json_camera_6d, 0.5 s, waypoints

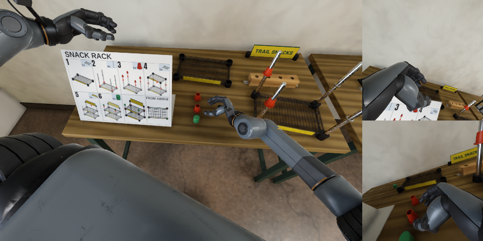R 125 -59 730, -75 3 66, 39 -78 48, 45, tips 17 16 124, 26 78 125, 6 78 124, -13 40 66. L -211 -265 482, 91 14 40, 9 85 -52, 33, tips 17 -22 124, 26 -71 125, 6 -71 124, -13 -40 67. Base. Camera 642, 0 -53 -85
{"right": {"position": [0.125, -0.059, 0.730], "rotation": [-0.533, -0.620, -0.576, 0.391, -0.784, 0.483], "gripper": 0.045, "thumb": [0.017, 0.016, 0.124], "index": [0.026, 0.078, 0.125], "middle": [0.006, 0.078, 0.124], "ring": [-0.013, 0.040, 0.066]}, "left": {"position": [-0.211, -0.265, 0.482], "rotation": [0.411, -0.509, -0.757, 0.093, 0.849, -0.520], "gripper": 0.033, "thumb": [0.017, -0.022, 0.124], "index": [0.026, -0.071, 0.125], "middle": [0.006, -0.071, 0.124], "ring": [-0.013, -0.040, 0.067]}, "base": [0.000, 0.000, 0.000]}

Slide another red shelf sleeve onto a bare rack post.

{"right": {"position": [0.081, -0.063, 0.769], "rotation": [-0.532, -0.621, -0.576, 0.391, -0.783, 0.483], "gripper": 0.046, "thumb": [0.017, 0.016, 0.124], "index": [0.026, 0.078, 0.125], "middle": [0.006, 0.078, 0.124], "ring": [-0.013, 0.041, 0.067]}, "left": {"position": [-0.211, -0.265, 0.482], "rotation": [0.411, -0.509, -0.757, 0.093, 0.849, -0.520], "gripper": 0.034, "thumb": [0.017, -0.022, 0.124], "index": [0.026, -0.071, 0.125], "middle": [0.006, -0.071, 0.124], "ring": [-0.013, -0.040, 0.066]}, "base": [0.000, 0.000, 0.000]}
